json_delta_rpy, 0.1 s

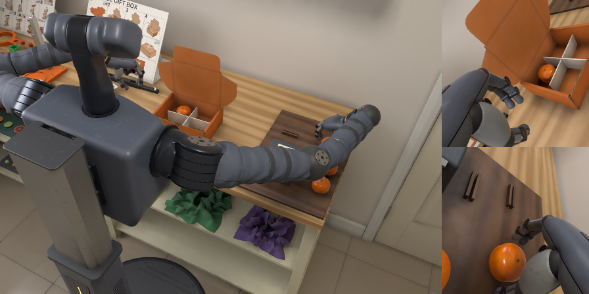R 648 -437 842, 16 -6 -99, 34 94 0, 75, tips 15 2 125, 24 91 125, 7 92 125, -10 40 66, -21 39 60. L 463 258 972, 12 -8 -99, -81 57 -14, 31, tips 15 -24 124, 24 -70 125, 7 -70 125, -10 -40 66, -21 -39 60. Base. Camera -452 -531 1815, 65 31 -70, 45 -89 2

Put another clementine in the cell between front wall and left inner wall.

{}
